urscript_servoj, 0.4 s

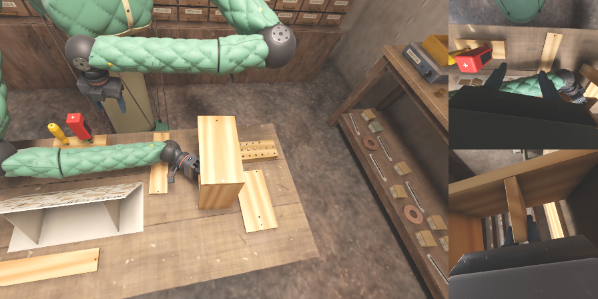R joints 37 30 -84 100 -58 -54 15, 734 47 118, 94 35 0, 0 0 -100, 16. L joints 77 10 -103 130 70 -87 86, 368 -137 261, 0 1 -100, 60 80 1, 66. Torso joints 891. Base. Camera 950 -182 868, -35 39 -85, 58 80 13
servoj([0.6503, 0.5215, -1.4699, 1.7457, -1.0185, -0.9373, 0.2675]) # right
rq_move(219) # right
servoj([1.3485, 0.1775, -1.7992, 2.2756, 1.2294, -1.5236, 1.4955]) # left
rq_move(103) # left
set_torso([0.891])
set_base([0.000, 0.000, 0.0000])

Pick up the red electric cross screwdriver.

servoj([0.6499, 0.5211, -1.4697, 1.7439, -1.0177, -0.9374, 0.2687]) # right
rq_move(255) # right
servoj([1.3007, -0.0404, -1.7561, 2.1493, 1.2500, -1.5778, 1.7309]) # left
set_base([0.000, 0.000, 0.0002])
